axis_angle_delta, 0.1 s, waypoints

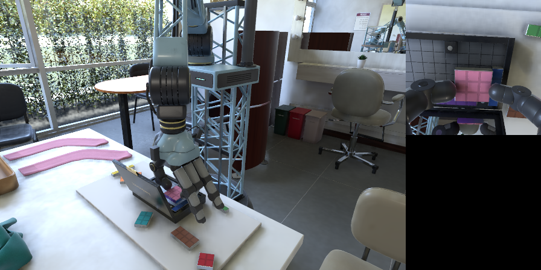R 570 492 55, -1 0 -100, -11 99 0, 39, tips 0 -33 158, 30 116 164, 0 29 160, -30 111 168. Base. Camera 887 933 438, -63 -68 -38, -74 68 1

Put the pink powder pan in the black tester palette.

position: 0.1 0.0 -0.5; rotation: -0.74 0.16 -0.66 0.4; gripper: 2.4; thumb: 0.0 0.2 -0.1; index: 0.0 0.1 0.0; middle: 0.0 -0.3 -0.1; ring: 0.0 0.0 0.0
base: 0.1 0.0 0.0
